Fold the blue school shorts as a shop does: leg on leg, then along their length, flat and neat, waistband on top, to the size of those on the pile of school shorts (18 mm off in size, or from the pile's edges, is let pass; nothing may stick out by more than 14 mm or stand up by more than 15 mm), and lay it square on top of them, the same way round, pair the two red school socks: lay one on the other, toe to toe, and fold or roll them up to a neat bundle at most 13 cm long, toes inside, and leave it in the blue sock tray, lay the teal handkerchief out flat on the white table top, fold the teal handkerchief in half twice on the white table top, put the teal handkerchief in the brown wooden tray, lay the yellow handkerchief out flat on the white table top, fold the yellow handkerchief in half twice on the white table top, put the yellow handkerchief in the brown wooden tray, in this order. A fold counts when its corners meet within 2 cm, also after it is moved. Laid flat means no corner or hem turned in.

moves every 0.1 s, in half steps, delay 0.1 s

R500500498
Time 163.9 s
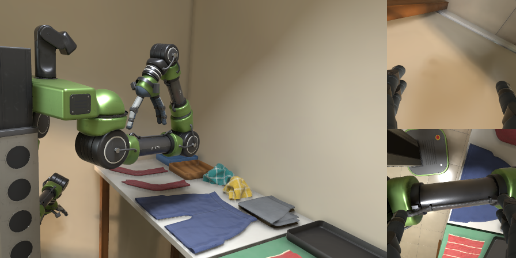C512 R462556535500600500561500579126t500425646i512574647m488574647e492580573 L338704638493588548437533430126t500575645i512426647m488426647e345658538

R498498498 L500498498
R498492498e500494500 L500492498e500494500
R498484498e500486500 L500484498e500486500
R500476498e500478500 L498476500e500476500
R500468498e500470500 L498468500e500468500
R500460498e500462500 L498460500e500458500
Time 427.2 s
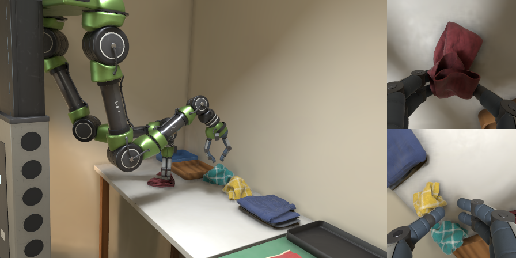C512 R528600594512599508401512494018t500482645i512517647m488517647e442588545 L474632628500600500494500600036t500528645i512474646m488475647e389581612

hold
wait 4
L496500501
L496504501
L496510501
L496518501
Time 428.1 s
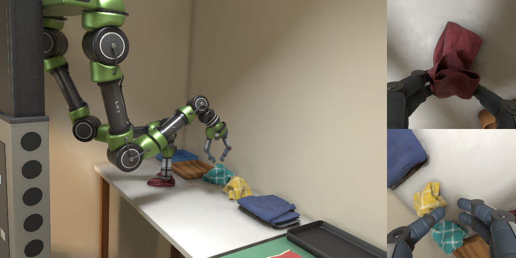C512 R528600594512599508401512494018t500482645i512517647m488517647e442588545 L474632628500600500494500600036t500528645i512474646m488475647e389581612

L496526499
L496530499
L496530499
L496526501
L496520501
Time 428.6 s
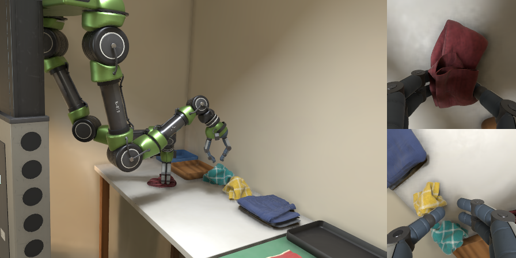C512 R528600594512599508401512494018t500482645i512517647m488517647e442588545 L474638627500600500494500600036t500528645i512474646m488475647e388581612

hold
hold
Li500500501
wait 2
Lt500497500i500502500m500502500
Lt500492498i500506498m500506498
Lt500488497i500510498m500509498
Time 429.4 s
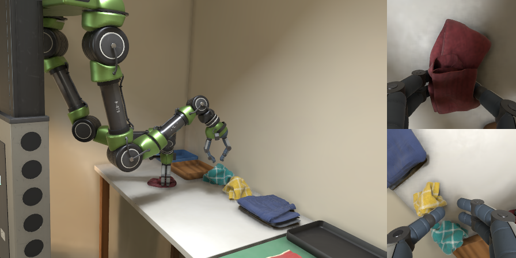C512 R528600594512599508401512494018t500482645i512517647m488517647e442588545 L474640628500600500494500600035t500527645i512475646m488475647e388581612

Lt500488497i500510498m500509498
Lt500491498m500508499
Lt500493499i500506499m500507499
Lt500494499i500506499m500506499
Li500506499m500506499
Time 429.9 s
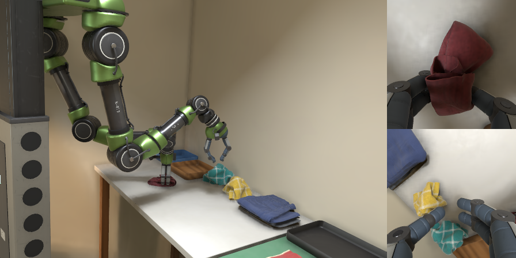C512 R528600594512599508401512494018t500482645i512517647m488517647e442588545 L474640628500600500494500600010t500513642i512485644m488486645e388582612

Lt500494498i500506498m500506498
Li500506498m500507498
hold
Lt500494498i500506499
hold
hold
Lt500493498i500506498
hold
Lm500507498
Li500507498
hold
Lt500492497
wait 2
Lm500508497
hold
L498496500
L498492500
L498484500
L496476501
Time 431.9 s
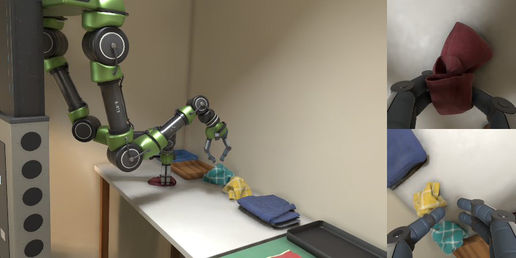C512 R528600594512599508401512494018t500482645i512517647m488517647e442588545 L474640628500600500494500600008t500512643i512488646m488488645e388582612

L496470501
L496468501
L498466500
L498466500
L498470498i500507497
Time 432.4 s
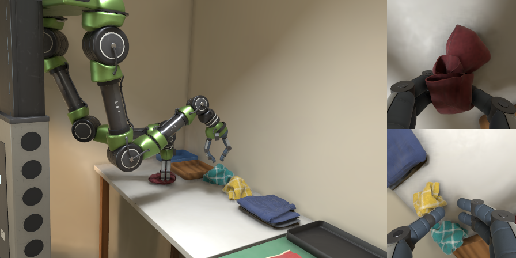C512 R528600594512599508401512494018t500482645i512517647m488517647e442588545 L474634628500600500494500600008t500512643i512488646m488488645e388582612

L498476498
L498484498
L498490500
hold
hold
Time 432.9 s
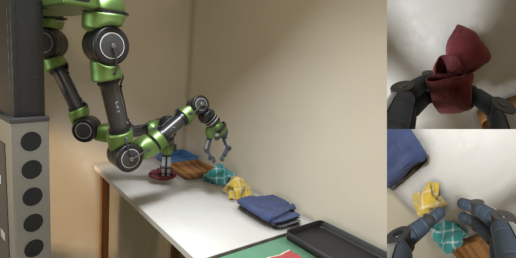C512 R528600594512599508401512494018t500482645i512517647m488517647e442588545 L474630627500600500494500600007t500512643i512488645m488488645e388581612

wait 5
L498496500
L496486501
L496470503
L496450511
L495436519
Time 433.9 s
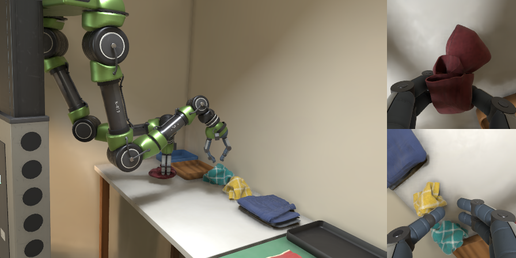C512 R528600594512599508401512494018t500482645i512517647m488517647e442588545 L474628628500600500494500600007t500512643i512488645m488488645e389581612

L491432534502500500500
L491438546504500497500
L491454562
L495468572505500495500
L498478577505500495500
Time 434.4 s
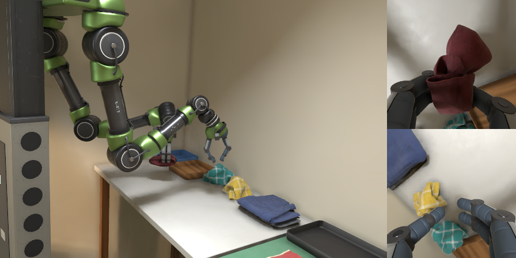C512 R528600594512599508401512494018t500482645i512517647m488517647e442588545 L473615635501600501494499600007t500512643i512488645m488488645e389581614

L498484579505498495500
L498486581503498495500
L500488581503498495500
L500490581503500495500
L500490579503500495500
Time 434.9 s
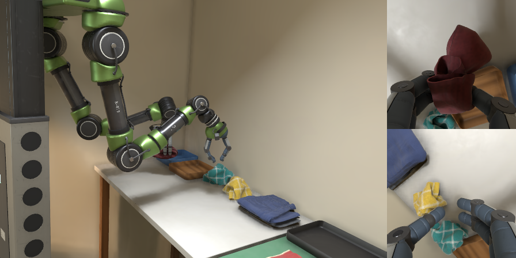C512 R528600594512599508401512494018t500482645i512517647m488517647e442588545 L473611652505600504493497600007t500512643i512488645m488488645e390581620

L500492581505500495500
L502490581
L504492580505500495500
L504494580
L504498580505498495500
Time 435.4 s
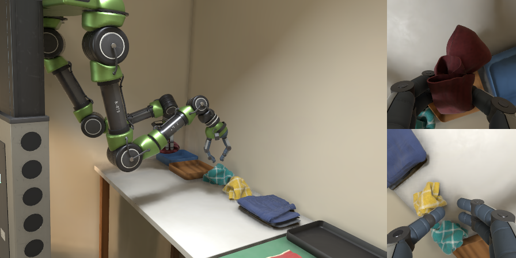C512 R528599594512599508401512494018t500482645i512517647m488517647e442588545 L474610670507600506492494600007t500512643i512488645m488488645e391579625

L506498580505498495500
L506500580505498495500
L508502580503498495500
L508504580503498495500
L508506580505498495500
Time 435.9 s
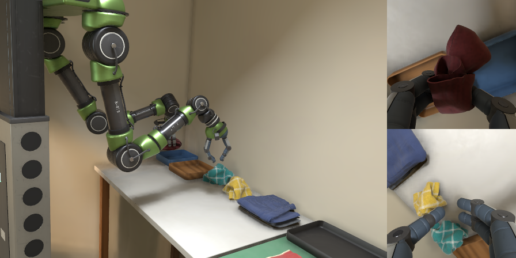C512 R528600594512599508401512494018t500482645i512517647m488517647e442588545 L476610687510599509491492599007t500513643i512488645m488488645e394576632

L510510577505498493500
L512512577505498493500
L512514577
L512516577505498495500
L513518575505498495500
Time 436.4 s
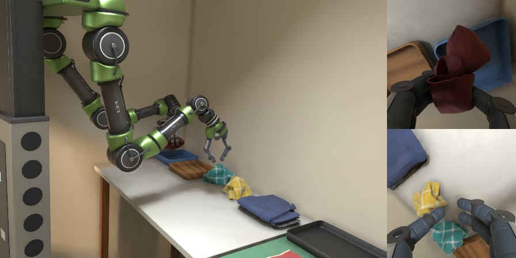C512 R528599594512599508401512494018t500482645i512517647m488517647e442588545 L479612704514598512489490599007t500513643i512488645m488488645e398572639

L513520573505498495500
L513516561503498495500
L509512547503498495500
L504506528
hold
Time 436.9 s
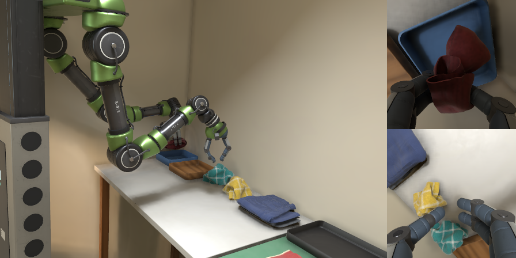C512 R528600595512599508401512494018t500482645i512517647m488517647e442588545 L482617719516598514487487598007t500513643i512488645m488488645e402566647

hold
hold
hold
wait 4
L498506500
L498514500
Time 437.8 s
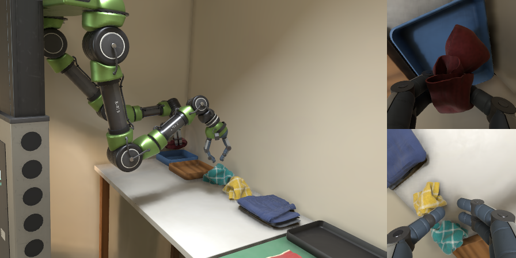C512 R528600594512599508401512494018t500482645i512517647m488517647e442588545 L482617721517597515487487598007t500513643i512488645m488488645e402565648

L496524503498500500500
L497532505
L497538505496500503500
L499538504
L499538504496500503500
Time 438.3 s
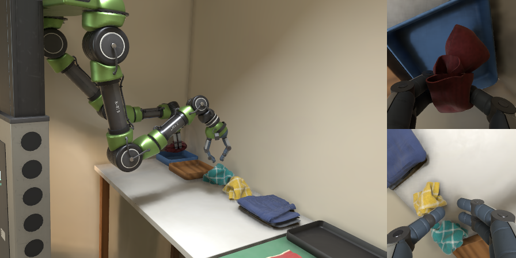C512 R528599594512599508401512494018t500482645i512517647m488517647e442588545 L482623722516598514487488598007t500513643i512488645m488488645e403564649

L501540504
L501538504
L503538504
L502538502
L505536503
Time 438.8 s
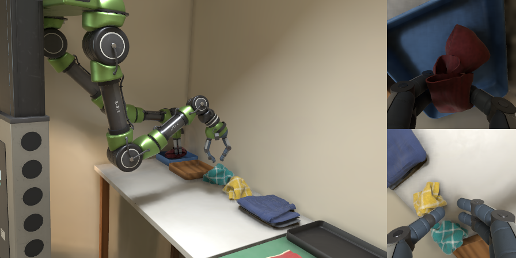C512 R528599594512599508401512494018t500482645i512517647m488517647e442588545 L483631723515598512487489599007t500513643i512488645m488488645e406561651

L507532503
L505524503
hold
hold
hold
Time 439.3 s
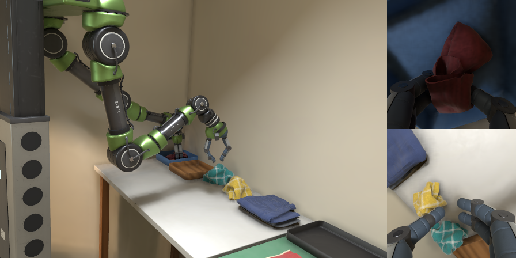C512 R528600594512599508401512494018t500482645i512517647m488517647e442588545 L484638724515598512487489599007t500513643i512488645m488488645e411554654

hold
hold
hold
L495496497
hold
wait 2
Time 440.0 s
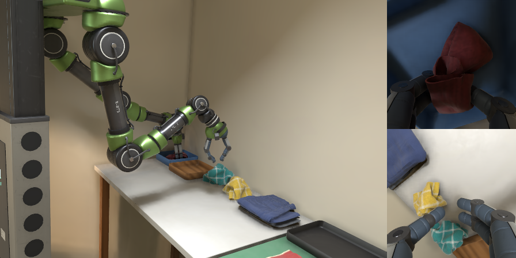C512 R528600594512599508401512494018t500482645i512517647m488517647e442588545 L484638724515598513487489599007t500513643i512488645m488488645e410555654

L497498496
Lt500493498i500506498m500506498
Lt500504501i500495501m500495501
Lt500521503i500478502m500478502
Lt500530502i500473502m500470501
L496498499498500500500t500526501i500472500
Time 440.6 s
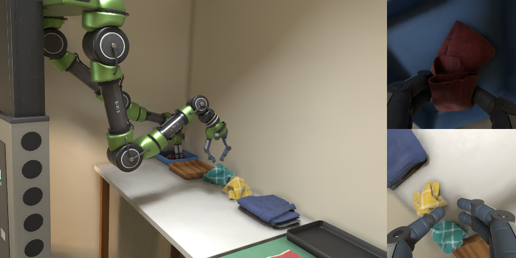C512 R528599594512599508401512494018t500482645i512517647m488517647e442588545 L484638723515598513487489599031t500525646i512477647m488476647e410555654

Lt500514499i500477499
Li500481498
Li500486499
hold
Li500495500
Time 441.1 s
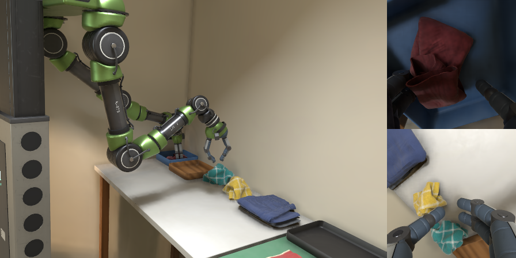C512 R528600594512599508401512494018t500482645i512517647m488517647e442588545 L484638723515598511487490599073t500544645i512451645m488458647e411554654

Li500498501
Li500501501
Li500502501
Li500503501
L496500499i500504501
Li500505501
Li500506501
Li500506501
Li500506501
Li500506501
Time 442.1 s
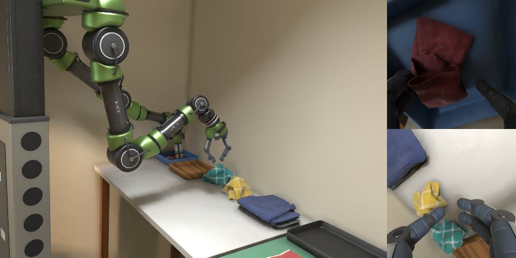C512 R528599594512599508401512494018t500482645i512517647m488517647e442588545 L484638723515598511487491599071t500544645i512455647m488457647e411554654

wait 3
Li500502500
hold
hold
Li500501500
hold
Li500499500
hold
hold
L496492499
L496482499
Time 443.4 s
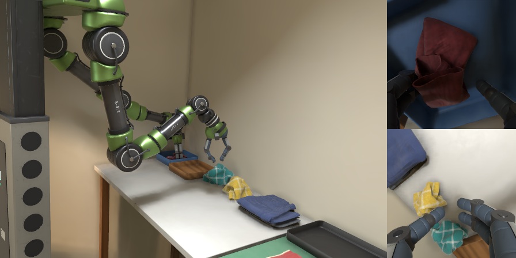C512 R528599594512599508401512494018t500482645i512517647m488517647e442588545 L484638723515598511487491599070t500544645i512458646m488457647e411554654

L493468497i500499500
L493456497
L493450495
L493448495
L493448495
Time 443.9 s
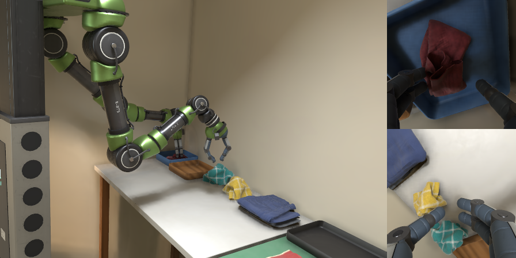C512 R528599594512599508401512494018t500482645i512517647m488517647e442588545 L484630723515598512487490599070t500544645i512457647m488457647e407559652

L491450495
L491450495
L491452495
L491458495
L493466495
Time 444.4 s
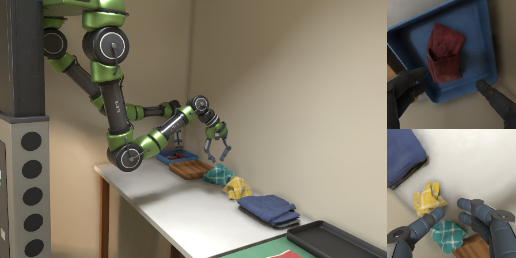C512 R528600594512599508401512494018t500482645i512517647m488517647e442588545 L482620722515598512487490599070t500544645i512457647m488457647e404563650

hold
L496490499
hold
hold
hold
hold
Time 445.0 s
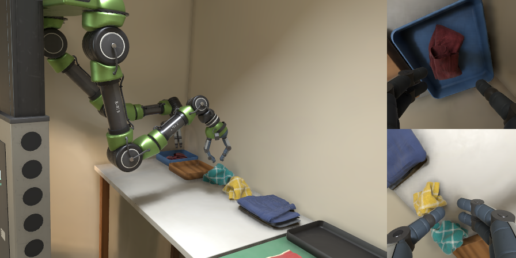C512 R528599594512599508401512494018t500482645i512517647m488517647e442588545 L482617722515598512487490599070t500544645i512457647m488457647e404563650

hold
L500498500
L500500500
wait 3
L485490492498502502500
L474484486497504505500
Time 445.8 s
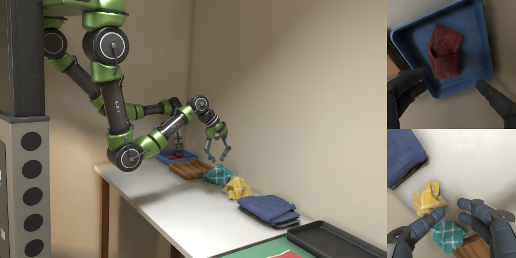C512 R528600594512599508401512494018t500482645i512517647m488517647e442588545 L482617722515598512487490599070t500544645i512457647m488457647e404563650

L462480479497506507500
L460480478495506509500
L460480478495506509500
L462480479495506509500
L473486484
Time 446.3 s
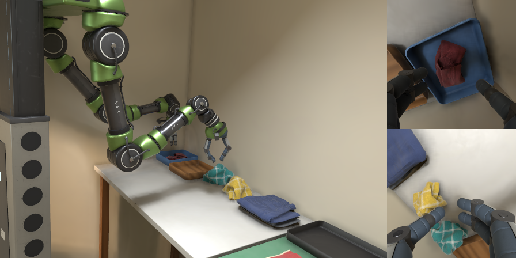C512 R528599594512599508401512494018t500482645i512517647m488517647e442588545 L475613718510599508492492599070t500544645i512457647m488457647e400568647

hold
hold
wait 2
L506500489497490490500t500508500i500491500m500491500
L514502476493478481500t500516500i500483500m500483500
L528504457487462466500t500517500i500482500m500482500
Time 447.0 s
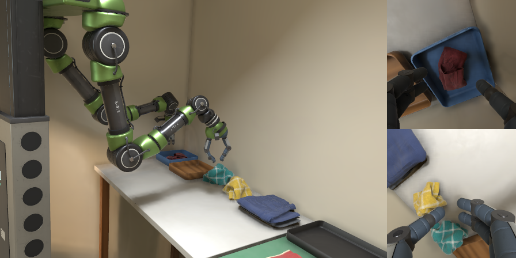C512 R528600594512599508401512494018t500482645i512517647m488517647e442588545 L473612716509599507492494600074t500546645i512455647m488456647e398569646

L534504446483450454500
L540498445482442448500
L539494454482438446500
L537488464480436448500
L534484473480436448500
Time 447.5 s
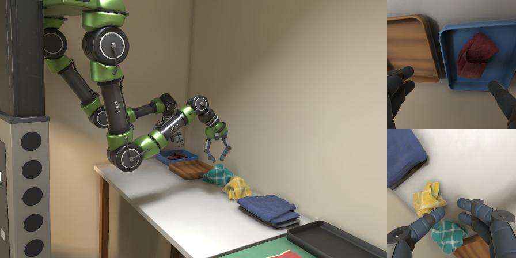C512 R528599594512599508401512494018t500482645i512517647m488517647e442588545 L481612706538592505459512590108t500563645i512438647m488438647e395573642

L530478481478436449500
L526476488478434451500
L521474495479432453500
L516474502479432455500
L511474508479432455500
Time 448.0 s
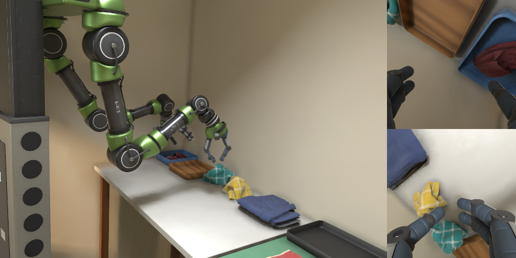C512 R528600594512599508401512494018t500482645i512517647m488517647e442588545 L488608702565574517432545558108t500563645i512438647m488438647e392576639

L506476513479432455500
L500476516477430457500
L495478519478428459500
L489480520476428461500
L485486520476428461500
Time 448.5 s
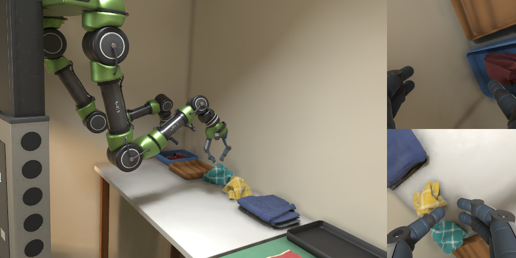C512 R528599594512599508401512494018t500482645i512517647m488517647e442588545 L490602706570557543433574512108t500563645i512438647m488438647e390577637

L479490521474428463500
L477494520477432465500
L482496513482452476500
L489498506
L494498501497492496500
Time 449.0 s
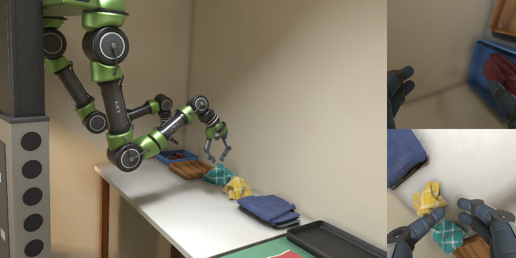C512 R528600594512599508401512494018t500482645i512517647m488517647e442588545 L486600711556550566459586470108t500563645i512438647m488438647e389578637

hold
hold
L489498506490476489500
L479500511483452478500
L472502516475432469500
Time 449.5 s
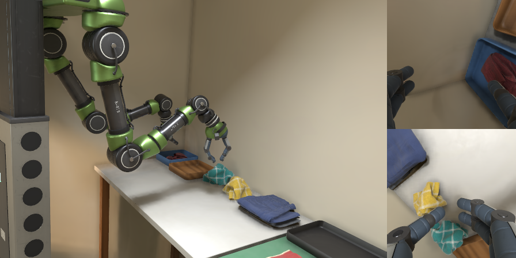C512 R528599594512599508401512494018t500482645i512517647m488517647e442588545 L486600711553550568464586465108t500563645i512438647m488438647e390578637

L470504517473428468500
L470504519471426470500
L472504518469426470500
L474504516469426470500
L476506514469428470500
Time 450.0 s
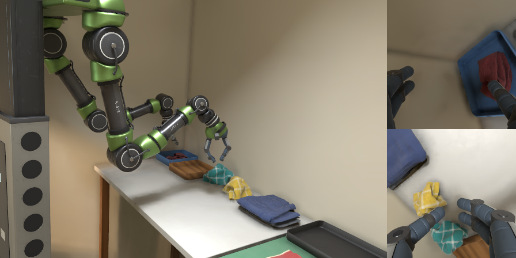C512 R528599594512599508401512494018t500482645i512517647m488517647e442588545 L479601715525556579508580441108t500563645i512438647m488438647e391576638

L480504513469428470500
L484504513467428471500
L487502510467426471500
L493500509465428471500
L497498509465428471500
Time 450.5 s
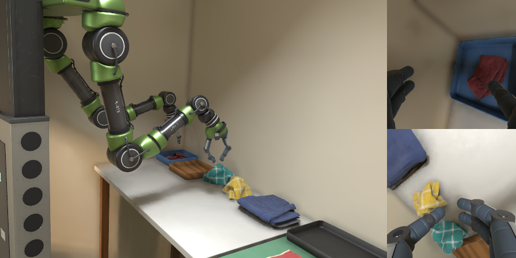C512 R528599594512599508401512494018t500482645i512517647m488517647e442588545 L475603718498572570557558442108t500563645i512438647m488438647e395572643

L503496506463430471500
L509492505463430471500
L515488504461430471500
L521484505461430471500
L525478504459430472500
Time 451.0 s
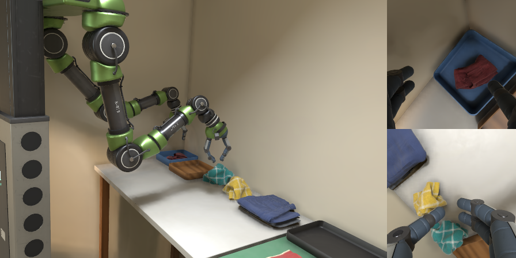C512 R528599594512599508401512494018t500482645i512517647m488517647e442588545 L476603719484589542591530470108t500563645i512438647m488438647e400566650

L529472508459432470500
L531470507461436471500
L523476505473456480500
hold
L502494498495494497500
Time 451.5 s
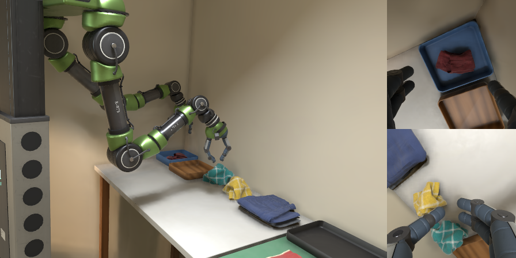C512 R528600595512599508401512494018t500482645i512517647m488517647e442588545 L483598720491599509599508511108t500563645i512438647m488438647e404557659

hold
L498498500
hold
L498498500500498498500
L504492501493488495500
L510486502486480490500
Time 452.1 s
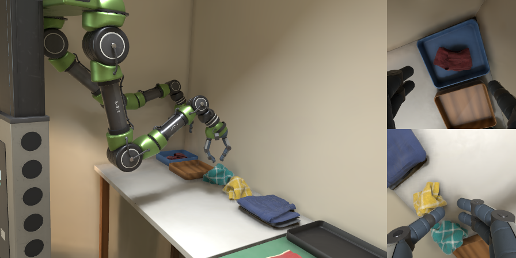C512 R528600594512599508401512494018t500482645i512517647m488517647e442588545 L483598720492600506599507514108t500563645i512438647m488438647e404557659

L510486502487482492500
hold
hold
hold
hold
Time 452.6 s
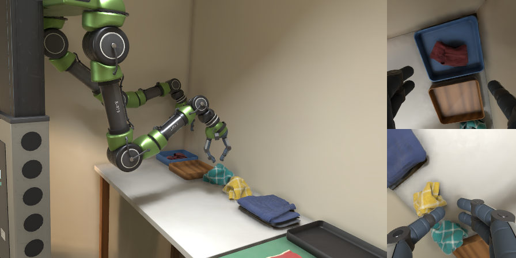C512 R528599594512599508401512494018t500482645i512517647m488517647e442588545 L485596720496600499597504523108t500563645i512438647m488438647e405555661

R498496498 L498502498
Re509508507 L498508498e502508502
Re511516508 L498518498e502518502
Re516526512 L498526498e502528502
Re520530515 L498532500e502532502
Re523534517 L498538500e502538502
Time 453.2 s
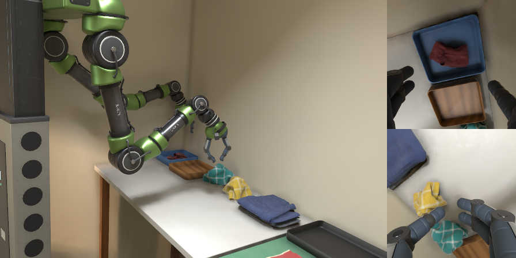C512 R528599594512599508401512494018t500482645i512517647m488517647e443590546 L485600720496600499597504523108t500563645i512438647m488438647e405557661

Re525538518 L498542498e502542502
Re527540520 L498546498e502546502
Re530540522 L498548498e502548502
Re530540522 L498550498e502548502
Re530538522 L498548498e502548502
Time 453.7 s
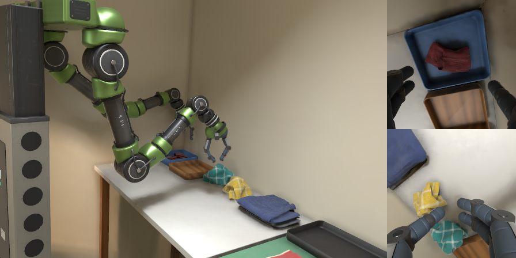C512 R528599594512599508401512494018t500482645i512517647m488517647e448599549 L485610720496600499597504523108t500563645i512438647m488438647e405567661

Re530534522 L498544498e502544502
Re527530520 L498540498e502540502
R498500498e523526517 L498534500e502532502
Re518520513 L498526500e502526502
L498518500e502516500
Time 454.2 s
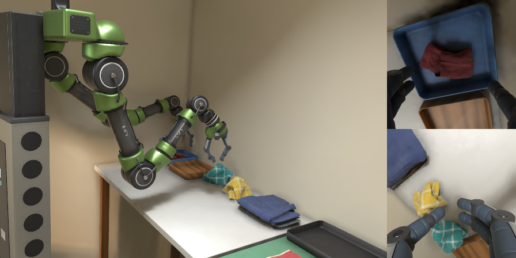C512 R528599594512599508401512494018t500482645i512517647m488517647e453606553 L485619720496600499597504523108t500563645i512438647m488438647e405577661

L498510498
hold
hold
L498506498
L498514498
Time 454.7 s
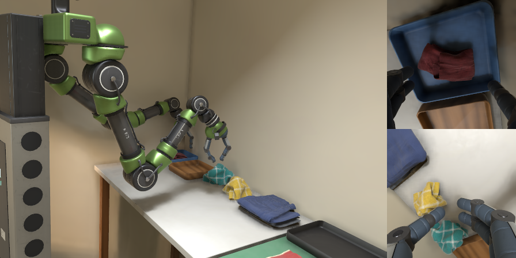C512 R528599594512599508401512494018t500482645i512517647m488517647e455608554 L485621720496600499597504523108t500563645i512438647m488438647e405580661

L498526500
L498536500
L498540500502500498500
L498542500
L498542500
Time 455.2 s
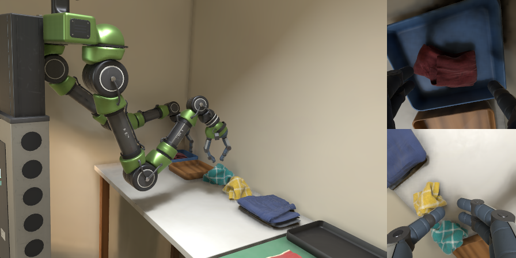C512 R528599594512599508401512494018t500482645i512517647m488517647e455608554 L485628720497600499597503523108t500563645i512438647m488438647e405580661

L498540500
L498540498
L498538498
L498534498
L498526498
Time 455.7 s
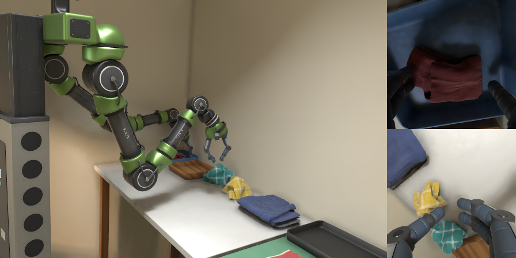C512 R528599594512599508401512494018t500482645i512517647m488517647e455608554 L485637721497600499597503523108t500563645i512438647m488438647e404581660

hold
L498506498
hold
hold
Li500501500m500501500
hold
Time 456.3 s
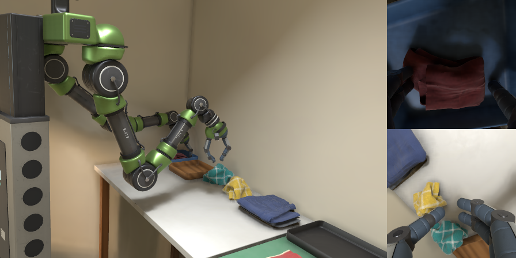C512 R528599594512599508401512494018t500482645i512517647m488517647e455608554 L485639721497600499597503523109t500563645i512438647m488437647e404581660

hold
Lm500501500
hold
Lt500487502
Lm500501500
Lt500488501
Lt500492500
Lt500494499
